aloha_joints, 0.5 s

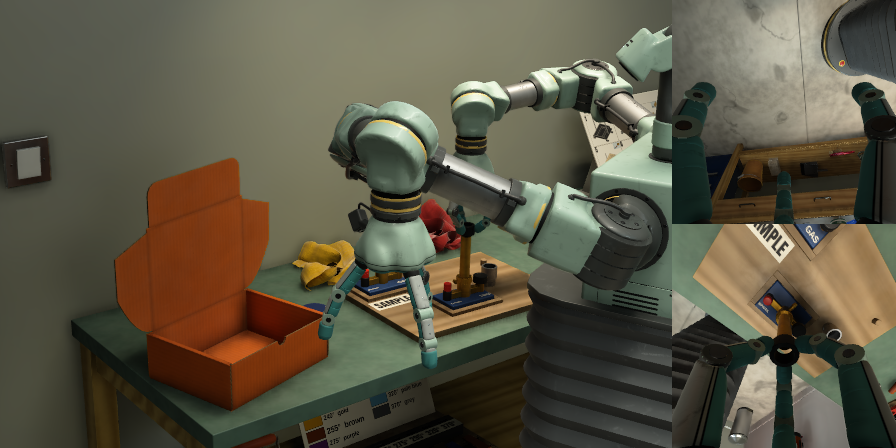R joints 106 44 -101 111 -112 105 -49, 462 -211 180, 0 0 -100, -16 -99 0, 25, tips 0 -20 146, 19 11 146, -17 10 146. L joints 113 20 62 105 18 128 91, 183 581 334, 0 0 -100, 0 -100 0, 142, tips 0 82 147, 71 -41 147, -71 -41 147. Torso joints 393. Base. Camera -419 1669 913, 50 -80 -33, -85 -53 0
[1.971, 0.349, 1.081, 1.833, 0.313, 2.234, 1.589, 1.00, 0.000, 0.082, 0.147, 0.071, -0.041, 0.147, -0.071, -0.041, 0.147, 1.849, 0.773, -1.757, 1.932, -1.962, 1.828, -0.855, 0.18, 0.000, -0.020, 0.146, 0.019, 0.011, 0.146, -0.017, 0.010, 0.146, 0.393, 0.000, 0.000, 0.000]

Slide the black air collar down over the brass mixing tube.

[1.971, 0.349, 1.081, 1.833, 0.313, 2.234, 1.589, 1.00, 0.000, 0.082, 0.147, 0.071, -0.041, 0.147, -0.071, -0.041, 0.147, 1.830, 0.774, -1.760, 1.937, -1.973, 1.812, -0.842, 0.07, 0.000, -0.010, 0.142, 0.006, 0.003, 0.140, -0.003, 0.002, 0.139, 0.393, 0.000, 0.000, 0.000]
